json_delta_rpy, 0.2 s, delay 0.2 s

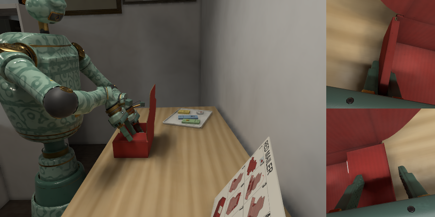R 437 -108 105, 50 -1 -87, 1 -100 2, 65. L 443 112 26, 48 0 -88, 1 -100 0, 9. Base. Camera 657 -991 490, -8 96 -29, 100 7 -3

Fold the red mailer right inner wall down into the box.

{"right": {"position": {"x": -0.2, "y": 6.0, "z": -19.8}, "grip": 0.56}, "left": {"grip": 0.00}}
